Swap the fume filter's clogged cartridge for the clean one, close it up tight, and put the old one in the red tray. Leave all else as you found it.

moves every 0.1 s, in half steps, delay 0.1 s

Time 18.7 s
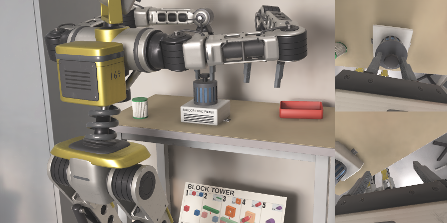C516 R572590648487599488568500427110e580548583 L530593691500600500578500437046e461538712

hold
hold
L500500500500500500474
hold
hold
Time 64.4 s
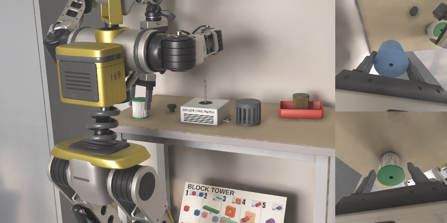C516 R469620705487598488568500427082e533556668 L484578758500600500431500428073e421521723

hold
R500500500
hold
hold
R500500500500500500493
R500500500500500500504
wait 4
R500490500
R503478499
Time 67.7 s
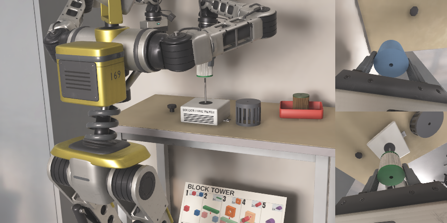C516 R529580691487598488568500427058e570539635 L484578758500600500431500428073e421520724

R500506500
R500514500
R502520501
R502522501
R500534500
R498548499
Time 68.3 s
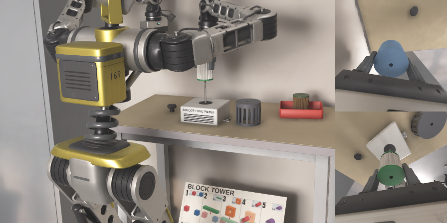C516 R529585691487598488568500427058e571542635 L484578758500600500431500428073e421520724

R500556500
R500556500
R500544500
R500532500
R501528498
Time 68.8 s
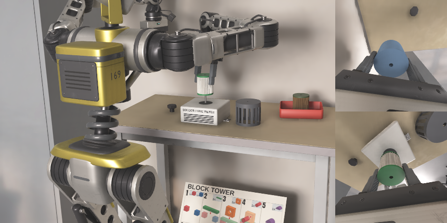C516 R529598691487598488568500427058e572548635 L484578758500600500431500428073e421520724

R500528500
R500522500
R500516500
R500512500
R500508500500500500520
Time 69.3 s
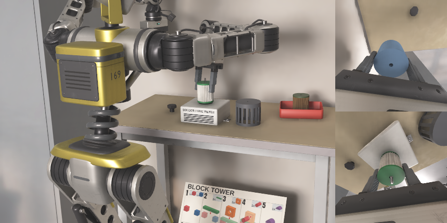C516 R529604690487598488568500427058e572551635 L484578758500600500431500428073e421520724

R500504500
hold
hold
hold
hold
R500462500e498472499 L513500480
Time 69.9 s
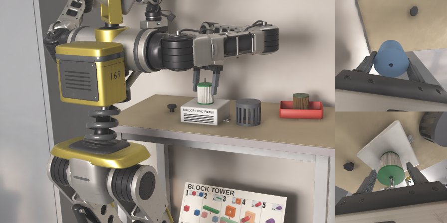C516 R529605690487598488568500427078e572551635 L484578758500600500431500428073e421520724

R503426499500500500529e500460496 L529498459
R515414492e504464488 L546496434
R532430483e510472476 L557496417
R556458471e519482456 L563498407
R576484463 L565496408
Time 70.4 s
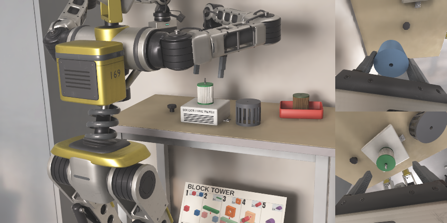C516 R536588687487598488568500427107e574543629 L497577740500600500431500428073e428516720

R586510457 L565496408
R586528457 L563498407
R581542459 L563498407
R574552462 L565498408
R562560469 L564500409
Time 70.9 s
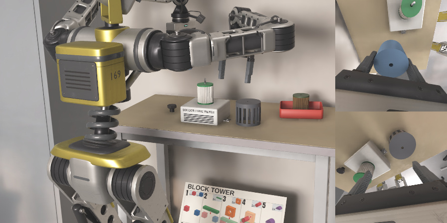C516 R558595676487598488568500427107e580548613 L514577715500600500431500428073e443513713

R546562477 L563502411
R527550487 L559502414
R512534495 L553504422
R503518499 L540508442
L526510464
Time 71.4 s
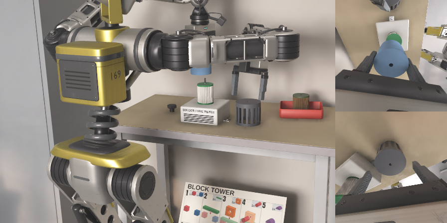C516 R565607673487598488568500427107e581553608 L529578694500600500431500428073e458514702

L511506483
L503502495
hold
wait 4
L499500502
hold
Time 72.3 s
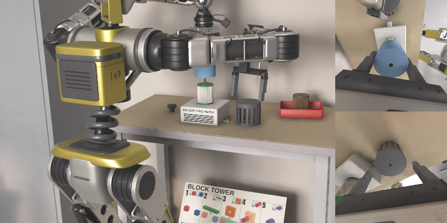C516 R565607673487598488568500427107e581553608 L530579691500600500431500428073e459515701

hold
hold
R500514500 L500510500
R500530500 L501522498
R500542500e500508500 L501530498
R500544500 L498530499
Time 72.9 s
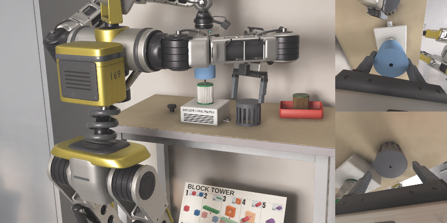C516 R565611673487598488568500427107e581554608 L530582691500600500431500428073e460516702

R500534500 L500530500
R500522500 L500532500
R500510500 L500544500
L500552500
L500546500
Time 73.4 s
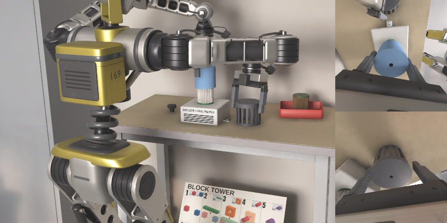C516 R565618673487598488568500427107e581556608 L530592691500600500431500428073e461520703

L500536500
L500530500
L500526500
L500522500
L500518500
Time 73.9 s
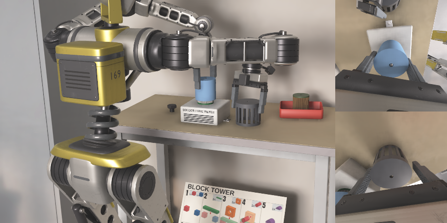C516 R565618673487598488568500427107e581556608 L530601691500600500431500428073e463524704

L500514500
L500510500
hold
R500500500500500500473 L500502500500500500518
hold
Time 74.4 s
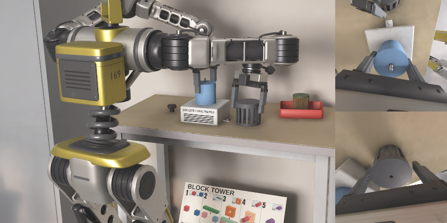C516 R565618673487598488568500427106e581556608 L530603691500600500431500428076e463525704

hold
hold
hold
R500500500500500500491
hold
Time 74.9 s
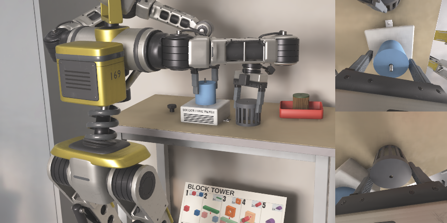C516 R565618673488598488568500427086e581556608 L530604691500600500431500428091e463525704

hold
L500488500
R500498500 L500474500
R500490500 L500456500
R500476500 L496448503
R497450501 L484452514500498500500
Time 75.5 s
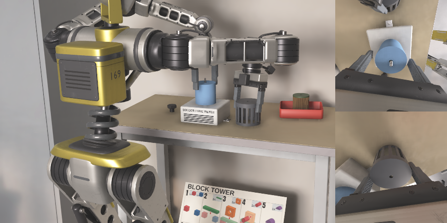C516 R565616673487598488568500427086e581555608 L530597691500600500431500428091e461521703

R494426503 L469468529500496500466
R486410509 L449494550500492500500
R477406513 L432522564500490500500
R465410520 L428542568500490500500
R454416523e489460537 L431552565500490500500e446506537
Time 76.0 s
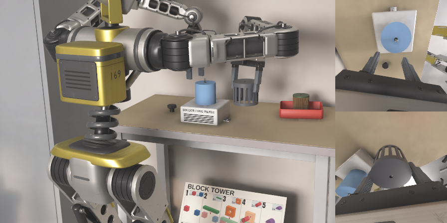C516 R561595675488599488568500427086e580548612 L518594703501600500435500424057e448518713

R442426528e486460544 L436562561499490502500
R432438534e482466551 L438568558500490500500
R423452538 L447574549500490500500
R419466541 L459572539500490500500
R420482539 L476558524500490500500
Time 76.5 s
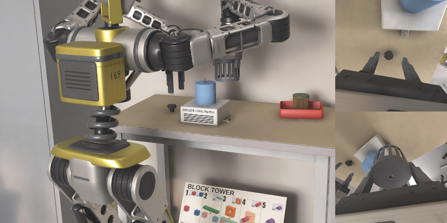C516 R543578683488598487568499427086e575539626 L502612718501600500443500418057e438524721

R429494535 L490540510
R448504525 L496520503502498501500
R469510515
R487510507
hold
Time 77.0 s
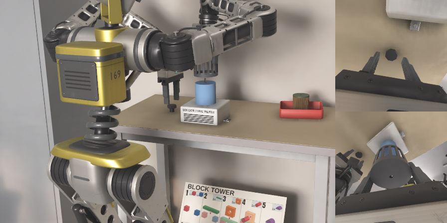C516 R529578690488598488568499427086e570538636 L499620720500600500446500416057e438526722

hold
hold
R501508498 L498512499
R501518498 L498524499
R501526498 L498534499
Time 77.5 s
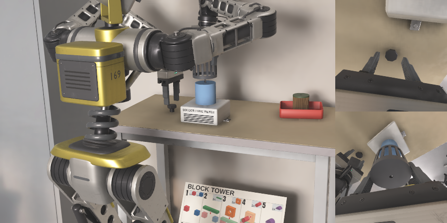C516 R529580690487598488568500427086e571539635 L499622720500600500446500416057e439527722

R500530500 L500534500
R500532500e504510497 L500526500
R500534500e504510497 L502516501
R500542500e504514497 L500508500
R500550500
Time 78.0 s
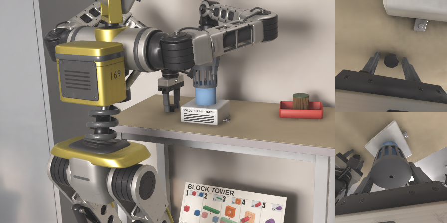C516 R529590690488598488568499427086e572543635 L499628720500600500446500416057e441531722

R500544500
R500536500
R500530500
R500526500
R500522500
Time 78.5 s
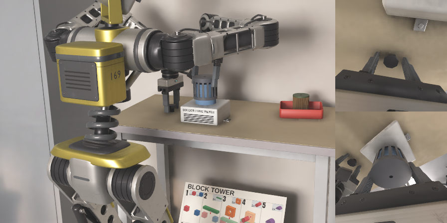C516 R529599690487598488568500427086e572548635 L499628720500600500446500416057e441531722

R500518500
R500514500
R500510500
hold
hold
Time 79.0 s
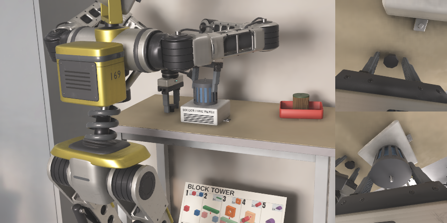C516 R529603690487598488568500427086e572549635 L499628720500600500446500416057e441531722

R500502500500500500518 L500500500500500500462
hold
hold
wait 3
R500486500
R500472500
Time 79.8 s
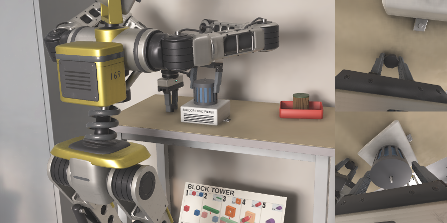C516 R529603690487598488568500427104e572549635 L499628720500600500446500416034e441531722

R500456500
R504446497 L500498500
R521444486 L500490500
R545448470 L501476498
R571462452 L505450496500498500500
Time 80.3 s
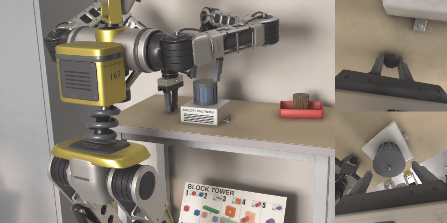C516 R532590688488598488568500427104e574543630 L499627720500600500446500416034e440529722

R586478439 L511424492
R592492433e528500413 L517410484499496502500
R594498434 L527410476499494502500
R594504434 L538416466500494500500
R593508436 L545422458500494500500
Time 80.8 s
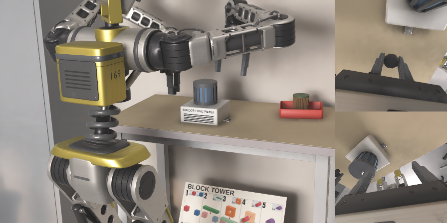C516 R556586672487598488568500427104e581545607 L504606716500600500449500414034e440518717

R589512439 L551430450500494500500
R579516445 L558438447500494500500
R558518458 L562448442500496500500
R535516476 L566458440500496500500
R517510489 L563474441500494500500
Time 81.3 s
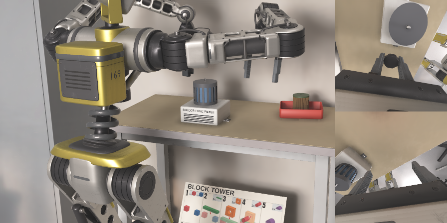C516 R575589658487598488568500427104e581548593 L519589702500600500453500412034e452513707

L558488447498494499500
L539506464498496499500
L522516480
L508512493501498498500
L503504499
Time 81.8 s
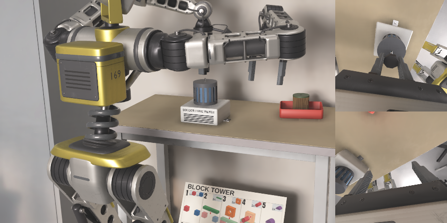C516 R577590657488598488568500427104e581548592 L530588691500600500457500410034e461516701

hold
hold
L500508500
L500514500
L500516500
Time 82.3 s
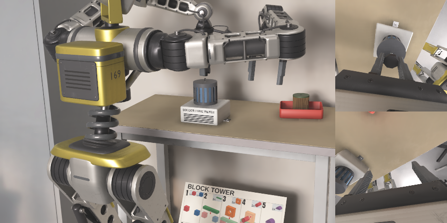C516 R577590657488598488568500427104e581548593 L530589691500600500457500410034e461516701

L500514500
L500512500
L500512500
L500508500
hold
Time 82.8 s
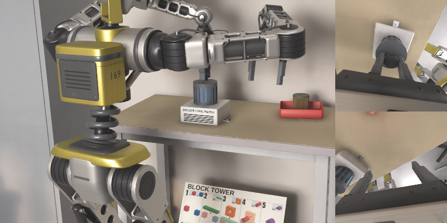C516 R577590657488598488568500427104e581548593 L530592692500600501457501410034e461517701

R502500501
hold
L500502500500506500500
L500502500500536500500
L500502500500568500500
L500502500499594502500
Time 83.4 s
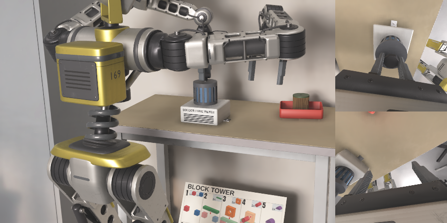C516 R577590657488598488568500427104e581548593 L530592692500600500436501423034e461519702

L500502500499608502500
L500502500500612500500
L500502500500612500500
L500502500499612502500
L500502500499612502500
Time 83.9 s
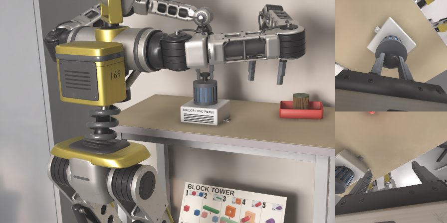C516 R577590657488598488568500427104e581548593 L530593692500600500401500514034e461525707

L500502500500612500500
L500502500500612500500
L498502499500614500500
L498502499500614500500
L498502499502612501500
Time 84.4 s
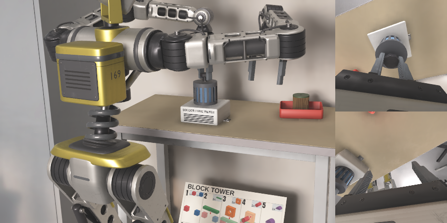C516 R577590657488598488568500427104e581548593 L530593691500600500463500593034e460530710

L498502499502612501500
L499502502502612501500e501510503
L499502502502612501500
L499502502502612501500
L499500502500612500500
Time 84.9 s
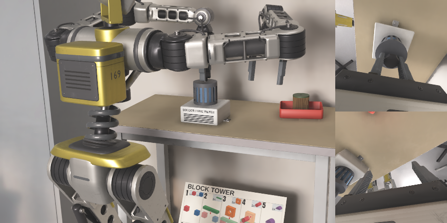C516 R577590657488598488568500427104e581548593 L530593691500600500561500579034e461534711

L499500502501612498500
L499500502501612498500
L499500502501612498500
L499500502501612498500
L501500503501612498500
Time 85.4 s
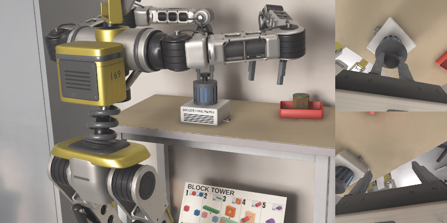C516 R577590657488598488568500427104e581548593 L530593691500600500599500487034e461538712

L501500503501612498500
L501500503501612498500
L501500503501610498500
L502500501500602500500
L502500501500586500500
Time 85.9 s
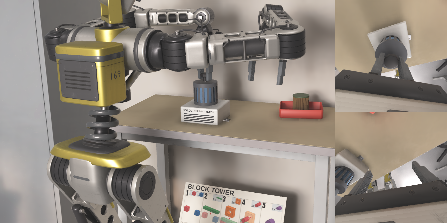C516 R577590657488598488568500427104e581548593 L530593691499600500534500406034e461541712

L502500501498550499500
L502500501498518499500
hold
hold
L502500501500498500512
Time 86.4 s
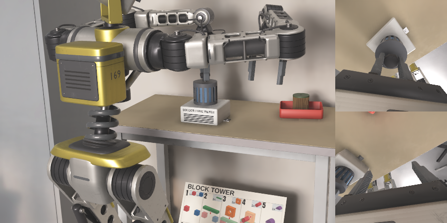C516 R577590657488598488568500427104e581548593 L530593691500600500520500402034e461541712

hold
hold
L501500498498500499500
L501500498498496499500
L500500500500470500500
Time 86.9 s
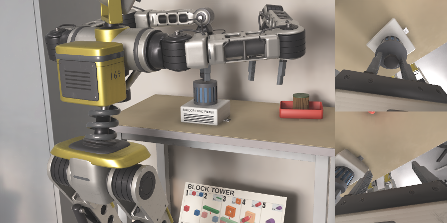C516 R577590657488598488568500427104e581548593 L530593691500600500521500402046e461541712

L500500500500440500500e498490499
L500500500500414500500
L498500499500396500500
L500500500500388500500
L500500500500388500500
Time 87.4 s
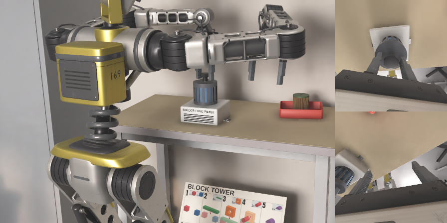C516 R577590657488598488568500427104e581548593 L530593692500600500585500447046e461539712

L500500500500388500500
L500500500500388500500
L500500500500388500500
L500500500500388500500e497482496
L500500500501388498500
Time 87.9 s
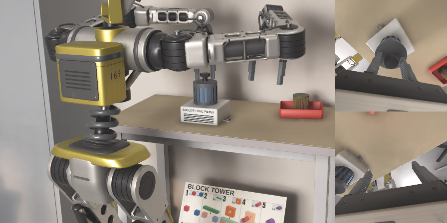C516 R577590657488598488568500427104e581548593 L530593692500600500588500547046e461536711

L500500500500388500500
L500500500500388500500
L500500500500388500500
L500498500500388500500
L500498500500388500500
